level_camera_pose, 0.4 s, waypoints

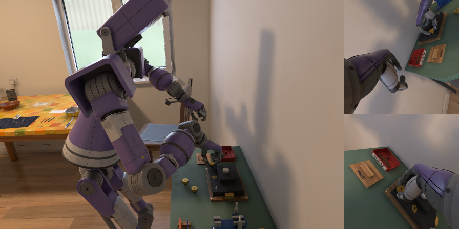R 134 629 935, -1 100 0, 94 0 34, 17, tips 13 32 123, 24 63 125, 6 64 124, -10 40 61. L 118 549 1209, 34 94 6, -71 22 67, 10, tips 18 -29 107, 18 -64 108, 6 -44 74, -10 -41 66. Base. Camera 686, -2 38 92, 100 6 0
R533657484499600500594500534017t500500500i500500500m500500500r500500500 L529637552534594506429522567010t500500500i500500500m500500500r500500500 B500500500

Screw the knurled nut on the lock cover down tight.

R534657484500600500583500445001t506517495i498491498m499492497r500502496 Lt500501500r500500499
